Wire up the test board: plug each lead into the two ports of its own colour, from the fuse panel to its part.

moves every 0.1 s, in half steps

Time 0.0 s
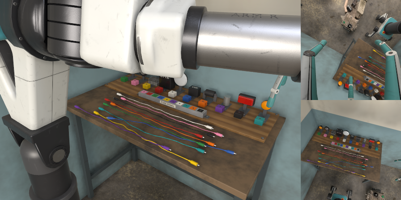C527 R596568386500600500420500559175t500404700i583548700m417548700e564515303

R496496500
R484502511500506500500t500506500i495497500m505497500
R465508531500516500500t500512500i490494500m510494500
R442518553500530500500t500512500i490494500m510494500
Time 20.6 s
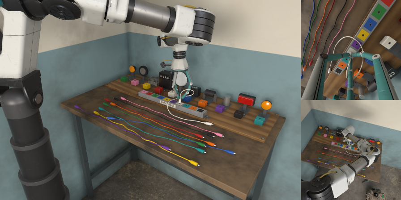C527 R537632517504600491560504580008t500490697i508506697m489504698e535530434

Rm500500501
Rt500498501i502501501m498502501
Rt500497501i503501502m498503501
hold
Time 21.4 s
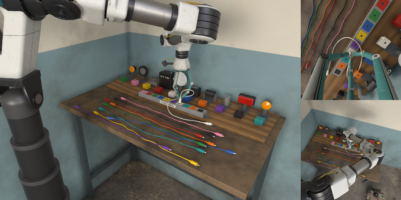C527 R537631517500600500560500580012t500488700i511506699m489506699e537528429

Rt500505500i496498500m504498500
Rt500505500i496498500m504498500
Rt500505500i496498500m504498500
Rt500505500i496498500m500501500
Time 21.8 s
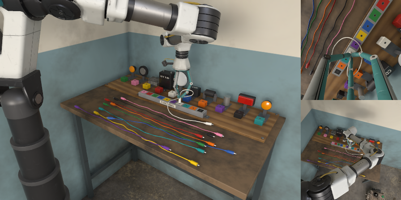C527 R537631517500600500560500580003t500493700i507504700m492504700e537528429

Rt500502499i498499499m502499499
Rt500507497i493495497m508495497
Rt500509496i489493495m512492495
hold
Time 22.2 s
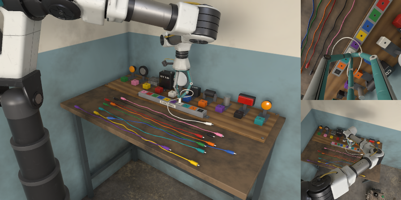C527 R537631517500600500560500580001t500494699i506504699m493504699e537528429

hold
Ri490494496
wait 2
R497498497t500508497i491494496m510494496
Rt500507498i492495497m510494497
R497500497m509495497
R497504497i493495497
R497508497t500506498m508495497
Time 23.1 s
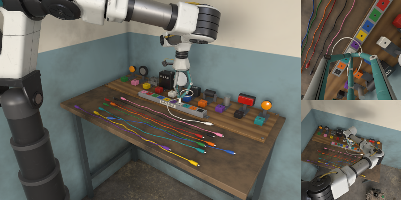C527 R537631517500600500560500580001t500494700i506504699m493504700e537528429

R497512497t500507498i492495497m509495497
R497516497t500507497m510494496
R497520497t500508497i491494496m511494496
R496524494
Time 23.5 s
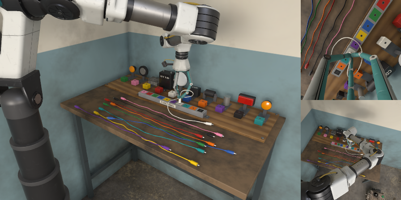C527 R537632517500600501560499580001t500495699i506504699m493505699e537529430

R496526494
R497530492
R497530492
R495530491
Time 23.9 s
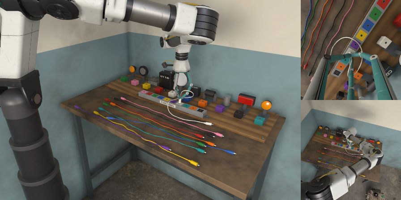C527 R538633517501600501560499580001t500496698i506504699m493506699e536529430

hold
hold
R492528488
R490528483
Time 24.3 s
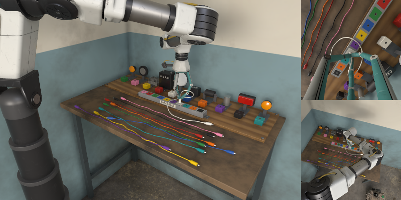C527 R538633517501600501560498580001t500497698i506504699m493507699e536529430

R490530483
R492526488499500502500
hold
R494526489
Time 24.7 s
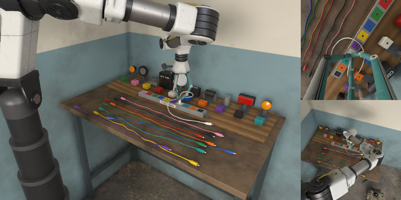C527 R537634516501600502560498580001t500496699i507504699m493506699e537529429

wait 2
R494516493
R497506497
R497498501
R499494502
